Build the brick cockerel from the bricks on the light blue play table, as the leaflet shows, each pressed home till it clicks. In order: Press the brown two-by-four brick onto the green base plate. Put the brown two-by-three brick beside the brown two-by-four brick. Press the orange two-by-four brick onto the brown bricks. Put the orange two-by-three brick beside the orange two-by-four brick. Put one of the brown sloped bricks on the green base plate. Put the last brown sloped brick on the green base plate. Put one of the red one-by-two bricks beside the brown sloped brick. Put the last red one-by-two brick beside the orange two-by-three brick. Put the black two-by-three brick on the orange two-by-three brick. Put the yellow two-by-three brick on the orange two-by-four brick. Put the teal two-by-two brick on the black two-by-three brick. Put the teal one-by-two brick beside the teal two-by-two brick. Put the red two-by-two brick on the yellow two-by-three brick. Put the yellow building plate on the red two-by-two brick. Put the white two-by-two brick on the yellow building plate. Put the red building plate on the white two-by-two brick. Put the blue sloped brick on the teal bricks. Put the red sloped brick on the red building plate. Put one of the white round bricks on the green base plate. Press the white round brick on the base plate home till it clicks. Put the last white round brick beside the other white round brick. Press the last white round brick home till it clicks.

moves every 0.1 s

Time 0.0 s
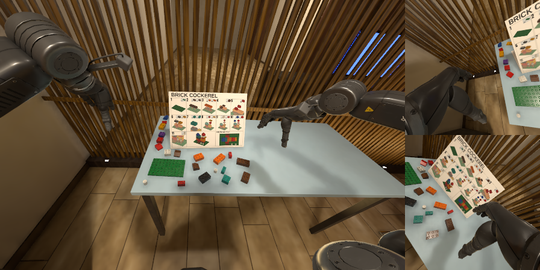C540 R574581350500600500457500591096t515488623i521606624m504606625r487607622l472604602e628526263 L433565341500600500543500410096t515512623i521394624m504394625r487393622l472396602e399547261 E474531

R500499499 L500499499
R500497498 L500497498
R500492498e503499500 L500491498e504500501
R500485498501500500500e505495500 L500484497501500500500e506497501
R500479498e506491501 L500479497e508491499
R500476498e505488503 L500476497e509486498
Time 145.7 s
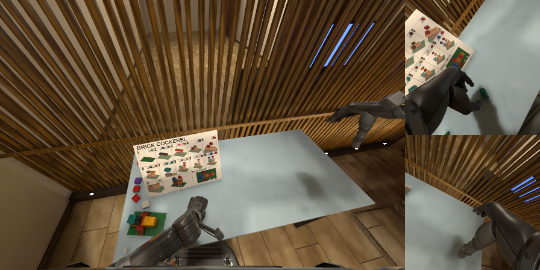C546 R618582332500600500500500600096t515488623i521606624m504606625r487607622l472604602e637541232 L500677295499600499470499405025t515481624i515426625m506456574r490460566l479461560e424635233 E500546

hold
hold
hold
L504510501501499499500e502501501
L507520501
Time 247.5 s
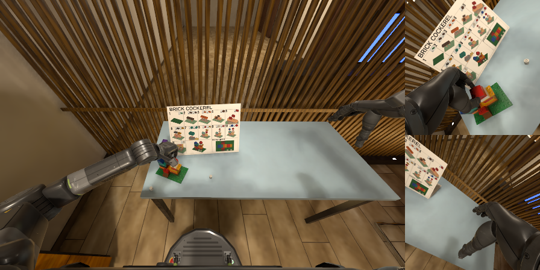C547 R619581330500600500500500600096t515488623i521606624m504606625r487607622l472604602e637539230 L465645342497600503460501408014t516474624i515433625m507455563r490457556l478458551e389600276 E500546

L499507500499498500500t504464484i506535483
L498509500t504462484i507536483
L498511500
L499510500
L498508500t504465486i506533486
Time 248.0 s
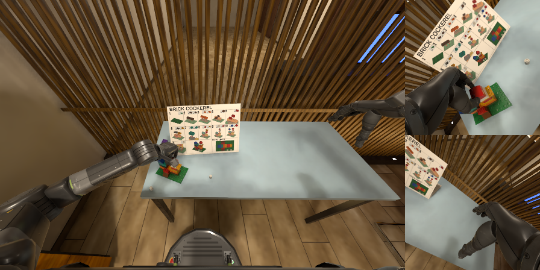C547 R619581330500600500500500600096t515488623i521606624m504606625r487607622l472604602e637539230 L465646343497600503461501408014t515473624i515434625m507455563r490457556l478458551e390600276 E500546

L498506500t503472490i505527490
L498504500t503476492i504524492
Lt502479494i502521493
L499504500t501480495i501520494
L498504500500500500500t501481495i502519494
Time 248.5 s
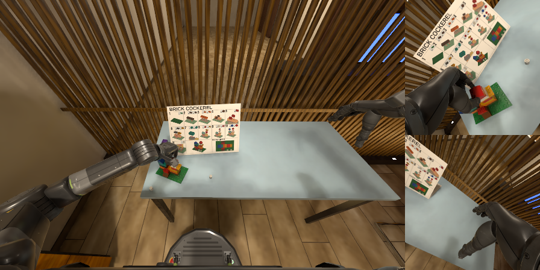C547 R619581330500600500500500600096t515488623i521606624m504606625r487607622l472604602e637539230 L465645342497600502461501408015t516474624i515433625m507455563r490457556l478458551e390600276 E500546

Lt502482495i503518495
Lt502481495
L498503500t501490498i501510498
L499502500t499500500i499500500
Lt499501500i499500500
L499501501t500502500i500499500
L499499501t500502500i500499500
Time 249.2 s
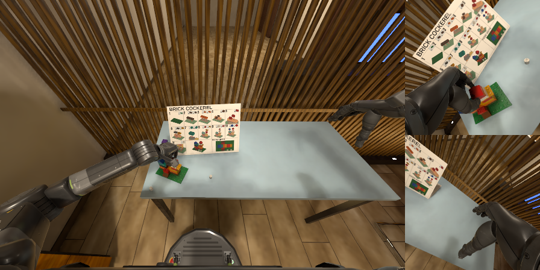C547 R619581330500600500500500600096t515488623i521606624m504606625r487607622l472604602e637539230 L465646342497600502461501408018t515476624i514431626m507455563r490457556l478458551e390601276 E500546

Lt500503500i500498500
L499494500t500505500i500495500m500501504r500501504l501502502
L499487500t500504500m500501506l501503503
L498480499t500502500m500500506r500502506l500502505
L497476497501499502500m499500506r500500504
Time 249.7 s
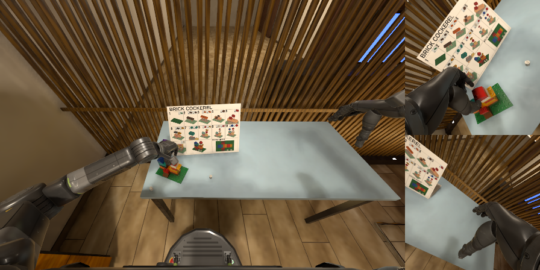C547 R619581330500600500500500600096t515488623i521606624m504606625r487607622l472604602e637539230 L465641342497600502461501408025t515481624i514426626m507456568r490459560l479461554e390599276 E500546

L491480493502498506500t500494500i501506500m499500506r500501506l500500505
L483489486504497511500t500495500r500501504
L475503478505495516500t500495500i500506500e491495492
L469516471506493521500t500499500i500501500m500500501
L465527468507492524500t500492498i501510497m500500499r500500499l501500499
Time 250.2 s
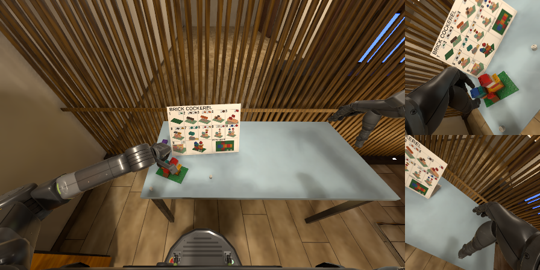C547 R619581330500600500500500600096t515488623i521606624m504606625r487607622l472604602e637539230 L457638335479598508466500406017t515475624i515432626m506456574r490460566l478461559e387597274 E500546

L463537466507491526500t500499500i500502500m500500501r499500500l501500500
L465542469506492524500t500496499i500505499m501500500r500500499
L471544474505493521500t501488497i501512496m500500498r500500498l500499498
L479540482503495515500t500501501i500497501m500500501r500500501l500500501
L487534489502497510500i499493502m500500501r500500501l500500501e507512494
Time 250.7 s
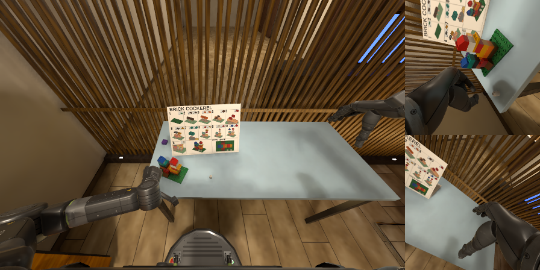C547 R619581330500600500500500600096t515488623i521606624m504606625r487607622l472604602e637539230 L438658320440579512480500402002t516466622i516442623m506456573r490460565l479461558e388606266 E500546

L493523495
L497511498
hold
hold
hold
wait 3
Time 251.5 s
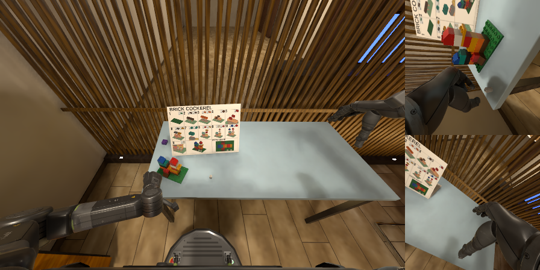C547 R619581330500600500500500600096t515488623i521606624m504606625r487607622l472604602e637539230 L437664318437577512481500402013t515473625i515434625m507456574r490460566l479461559e389607265 E500546

L499511503
L498521505
L499525503
L499521501t500496500i500503500
L499515500500500500500t500494500i500505500
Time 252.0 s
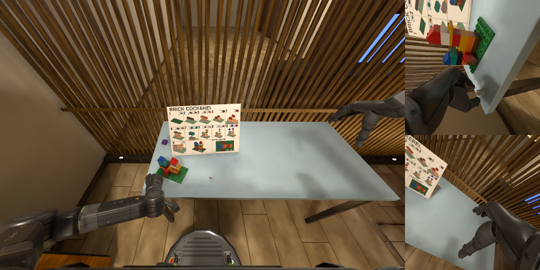C547 R619581330500600500500500600096t515488623i521606624m504606625r487607622l472604602e637539230 L436673320437577512481500402012t515472625i515435625m507456574r490460566l479461559e391610264 E500546

L499508500t500494500i500505500
Lt500494499i501505499
Lt501484495i502515495m500500497r500500498l500500498
Lt502484494i503516494r500500497l501500497
L499500501m500500497r500500497
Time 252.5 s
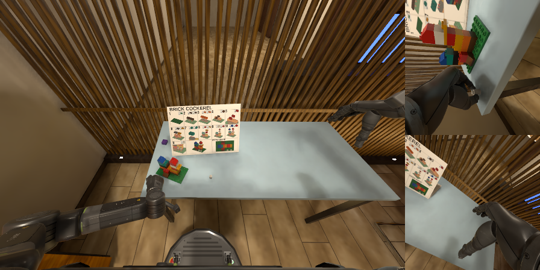C547 R619581330500600500500500600096t515488623i521606624m504606625r487607622l472604602e637539230 L436675320437577512481500402002t515465624i516440625m507456572r490460564l479461558e392611264 E500546

Lt501486496m500500497r500500497l501499497
L500495501t501484495i502516494m500500497r500500497
L500487500t502483494i503517494m500500497r500500497l500500498
L501480501500504500500t502484494i503516494m500500497r500500497l500500498
L505477503502510500500t502486495i502514495m500500497l500500498e489487504
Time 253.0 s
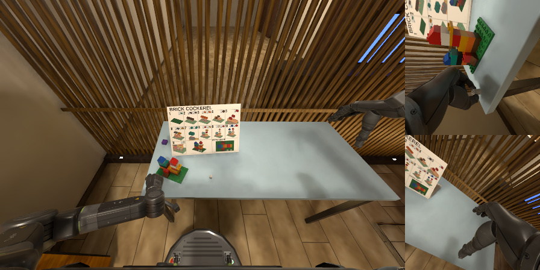C547 R619581330500600500500500600096t515488623i521606624m504606625r487607622l472604602e637539230 L437670320437577513480500402002t515465624i517440625m507456567r490460560l479460554e390609264 E500546

L511478505504519500500t502488496i501513495m500500497r500499497l500499498
L515483506505527500500t502489496i501512496m500500497
L518490508506534500500i501511497l500499499
L521495510508540498500t501489497m500499498r500499499l500499499
L523500511508544497500i501512496
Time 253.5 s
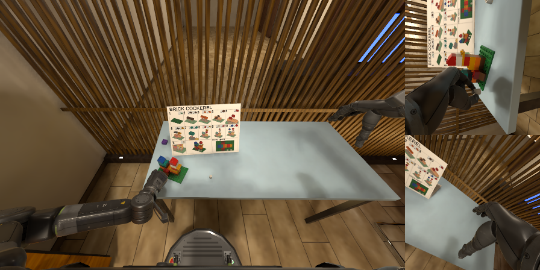C547 R619581330500600500500500600096t515488623i521606624m504606625r487607622l472604602e637539230 L446663325453574548436509423002t516465624i516440625m507456563r490459557l478459551e382599263 E500546

L523504512508545496500t501490497i502511496r499499499e483475495
L520507511507541495500t501492498i501508497r499499499
L516510509505535495500t501494498i501506498
L512513507503527496500r500499500
L507516504501517498500t501492498i501508498
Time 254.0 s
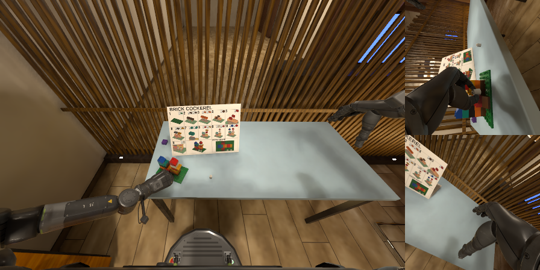C547 R619581330500600500500500600096t515488623i521606624m504606625r487607622l472604602e637539230 L457665330495569573405519475003t516466624i516440625m507455563r490458556l478458551e377594260 E500546

L503514502500509499500t501490497i501510497
L501508501t501489497i502511496
Lt501490497
Lt501491497i501509497
Lt501490497i501509497
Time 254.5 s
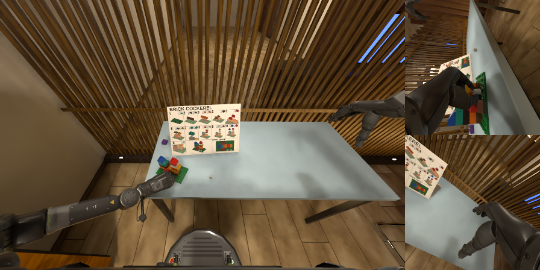C547 R619581330500600500500500600096t515488623i521606624m504606625r487607622l472604602e637539230 L458670331505568573403521487003t516466624i516441625m507455563r490457556l478458551e379597258 E500546

Lt501488496i502511496
Lt501487496i502512496
hold
Li502513496
hold
hold
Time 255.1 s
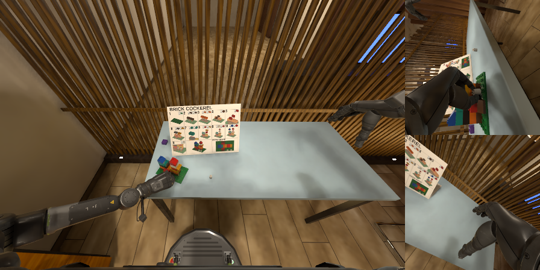C547 R619581330500600500500500600096t515488623i521606624m504606625r487607622l472604602e637539230 L458670331505568573403521487003t516465624i516440625m507455563r490457556l478458551e379597258 E500546

L500503502502501499500t501490497i502511496
L501507503503501498500t501491498i501509497
L500508502t501492498i501508497
L499505502
Lt501493498i501507498
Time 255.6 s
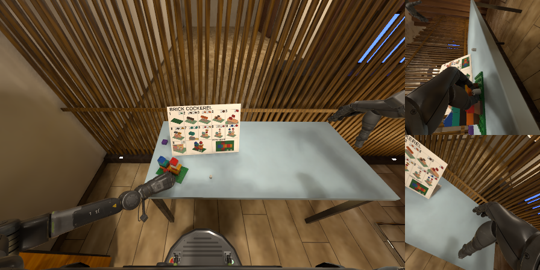C547 R619581330500600500500500600096t515488623i521606624m504606625r487607622l472604602e637539230 L459672332506566575403523488003t516466624i516440625m507455563r490457556l478458551e380601256 E500546

L500501501t501492498
L501500501t501491497i501509497
L502500502i501509497
L502499502499500501500t501492498i501508498
L502499502498500502500t501491497i501509497
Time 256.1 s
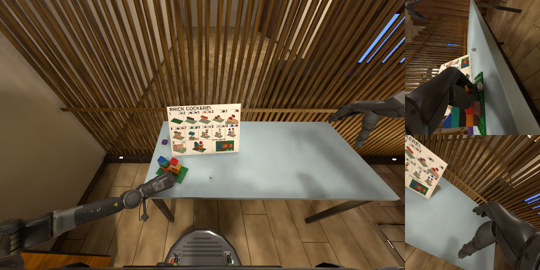C547 R619581330500600500500500600096t515488623i521606624m504606625r487607622l472604602e637539230 L460672332506567574403522488000t516460622i517447623m507455563r490457556l478458551e381601257 E500546

L502498503497500504500t499506502i499494502m499501512r500503510l501502509
L503498503495500507500
L502499502494500508500
L500500501m500500502
hold
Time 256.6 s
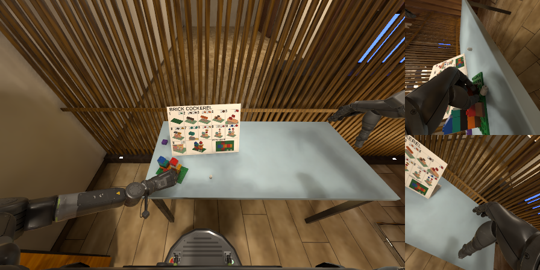C547 R619581330500600499500501600096t515488623i521606624m504606625r487607622l472604602e637539230 L460672333499572569402512487003t515466625i516440625m506456574r490460566l479461560e381594267 E500546

hold
hold
Lt500504500i500496500
Lt500505500i499495500
hold
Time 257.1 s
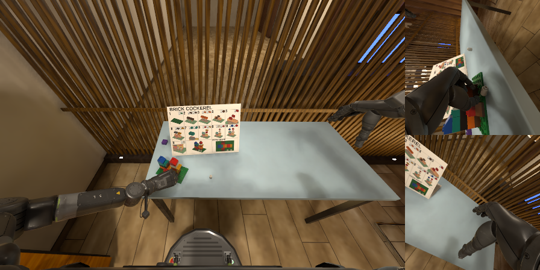C547 R619581330500600500500500600096t515488623i521606624m504606625r487607622l472604602e637539230 L460672333499572569402512487008t515469625i516437625m506456574r490460566l479461560e381594267 E500546

hold
Li500499500
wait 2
L499499500
L499498500
L499495500
L500493500
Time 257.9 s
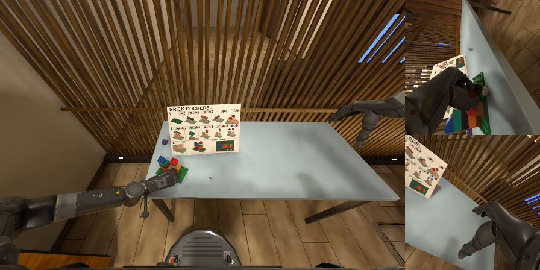C547 R619581330500600500500500600096t515488623i521606624m504606625r487607622l472604602e637539230 L460671333499572569402512487010t515471625i515436625m506456574r490460566l479461560e380594267 E500546

L499493500500499500500
L497495499500496500500
L495497498500493500500
L494499496500490500500
L493500496500489500500
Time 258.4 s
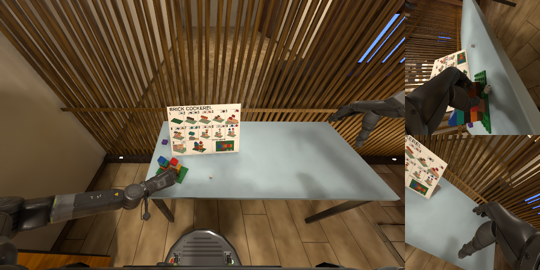C547 R619581330500600500500500600096t515488623i521606624m504606625r487607622l472604602e637539230 L458669332492572569404512476010t515471625i515436625m506456574r490460566l479461560e380593267 E500546

L494500496500490500500
L496501498500493500500
L498502499500496500500
L498505500500498500500
L498507500
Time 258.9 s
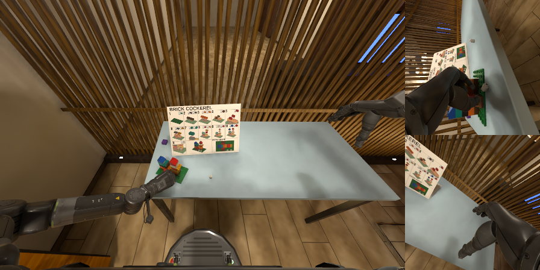C547 R619581330500600500500500600096t515488623i521606624m504606625r487607622l472604602e637539230 L457670331486572568406512467010t515471625i515436625m506456574r490460566l479461560e380594266 E500546

L498507499
L499505499
hold
hold
L499500500
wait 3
L499499501
hold
L498500501
